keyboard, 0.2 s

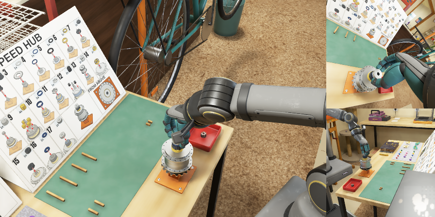R 36 584 536, 1 100 -1, -49 1 87, 28, tips 13 19 104, 20 59 105, 5 60 105. Camera 722, 0 68 74, 100 -1 0

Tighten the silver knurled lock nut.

> f2 q23
